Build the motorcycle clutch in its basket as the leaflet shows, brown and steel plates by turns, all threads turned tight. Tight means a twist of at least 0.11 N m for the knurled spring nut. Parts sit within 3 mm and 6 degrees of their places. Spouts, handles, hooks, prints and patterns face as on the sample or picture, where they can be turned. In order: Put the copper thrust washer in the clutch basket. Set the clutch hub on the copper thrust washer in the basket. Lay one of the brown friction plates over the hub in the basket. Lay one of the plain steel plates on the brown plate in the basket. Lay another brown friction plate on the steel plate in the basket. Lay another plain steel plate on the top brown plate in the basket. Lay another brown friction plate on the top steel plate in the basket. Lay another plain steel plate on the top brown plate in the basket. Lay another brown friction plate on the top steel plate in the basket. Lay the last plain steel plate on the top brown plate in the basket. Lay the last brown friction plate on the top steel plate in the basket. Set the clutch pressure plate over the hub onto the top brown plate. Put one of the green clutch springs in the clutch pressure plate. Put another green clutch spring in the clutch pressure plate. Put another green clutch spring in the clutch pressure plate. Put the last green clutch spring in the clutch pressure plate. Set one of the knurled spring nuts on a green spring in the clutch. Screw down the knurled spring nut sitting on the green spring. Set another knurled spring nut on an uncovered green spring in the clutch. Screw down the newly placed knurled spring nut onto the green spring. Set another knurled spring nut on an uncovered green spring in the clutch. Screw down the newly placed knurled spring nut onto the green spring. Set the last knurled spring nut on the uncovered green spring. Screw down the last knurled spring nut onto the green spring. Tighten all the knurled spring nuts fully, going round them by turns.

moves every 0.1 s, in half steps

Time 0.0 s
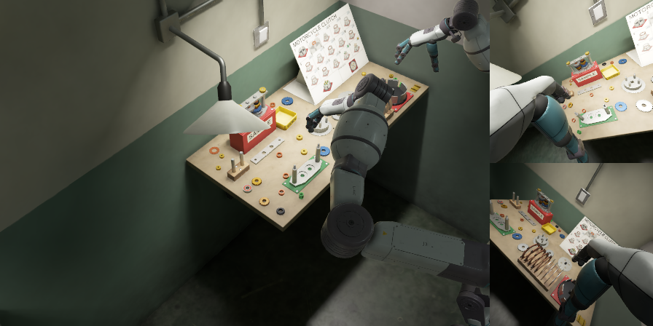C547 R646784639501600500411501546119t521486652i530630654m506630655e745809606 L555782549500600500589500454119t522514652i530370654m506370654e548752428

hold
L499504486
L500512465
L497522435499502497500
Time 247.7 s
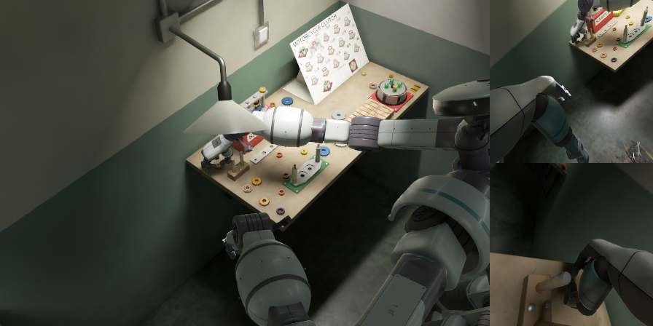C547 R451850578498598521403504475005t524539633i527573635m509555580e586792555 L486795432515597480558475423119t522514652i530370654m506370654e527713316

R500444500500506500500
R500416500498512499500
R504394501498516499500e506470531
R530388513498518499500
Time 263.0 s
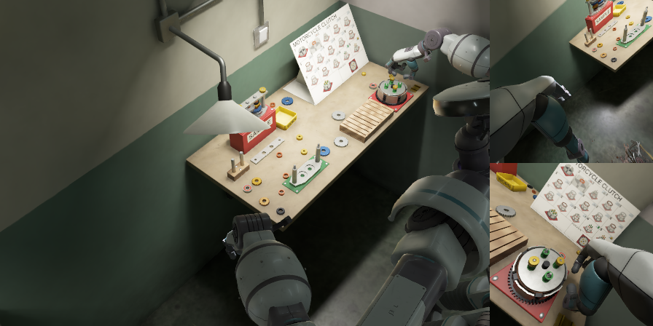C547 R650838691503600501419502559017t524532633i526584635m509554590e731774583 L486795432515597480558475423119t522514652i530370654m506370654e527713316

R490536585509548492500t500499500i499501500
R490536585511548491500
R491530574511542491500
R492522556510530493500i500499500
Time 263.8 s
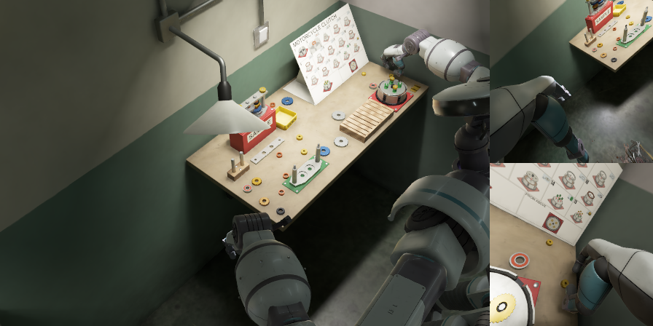C547 R648847714512599506451501587017t524532633i526584635m509555592e710784590 L486795432515597480558475423119t522514652i530370654m506370654e527713316

hold
hold
hold
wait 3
R501518498
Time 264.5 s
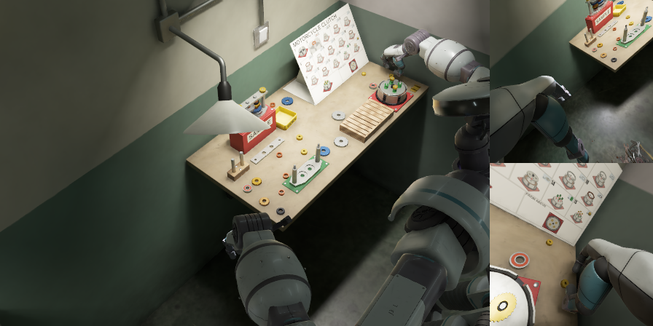C547 R648847714513599507451500587017t524532633i526584635m509555592e711784590 L486795432515597480558475423119t522514652i530370654m506370654e527713316

R502534499498500499500
R502538499
R499526502
R498516499
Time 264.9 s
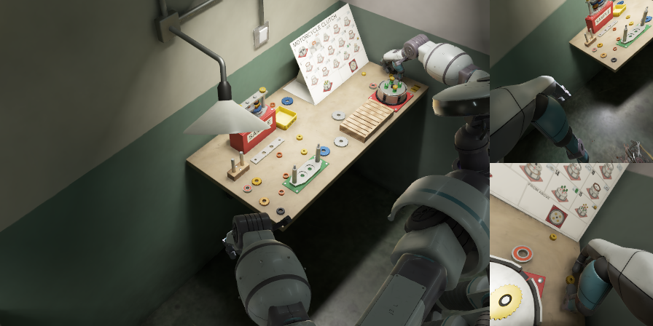C547 R648854714513599506451501587017t524532633i526584635m509555592e709786589 L486795432515597480558475423119t522514652i530370654m506370654e527713316

hold
hold
Rt500503500i500497500
Rt500504500i501495500
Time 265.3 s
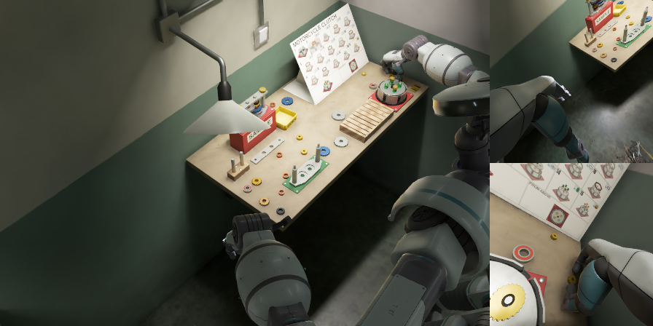C547 R648854713513599506451501587015t525534633i526583635m509555592e708787589 L486795432515597480558475423119t522514652i530370654m506370654e527713316

hold
Rt500503500i501495500
Ri500496501
Ri500496501
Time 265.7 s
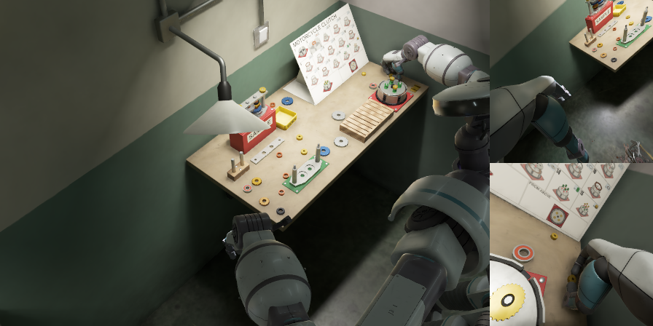C547 R648854713513599506451501587008t525537633i527577635m509555592e708787589 L486795432515597480558475423119t522514652i530370654m506370654e527713316

Rt499502500i500495500
Rt499503500i500495500
Rt500499500i500499500
Rt500501499i500499499m500500499
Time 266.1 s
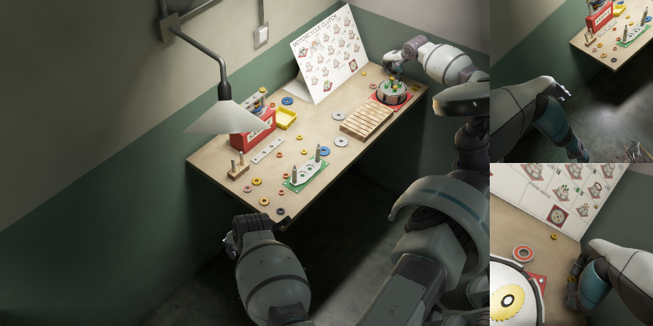C547 R648854713513599506451501587007t524537634i527574636m509555592e708786589 L486795432515597480558475423119t522514652i530370654m506370654e527713316

Rt501504498i501497498m500499496
Rt501505498i501496498
Rt501505498i501495498m500500496
Rm500500496
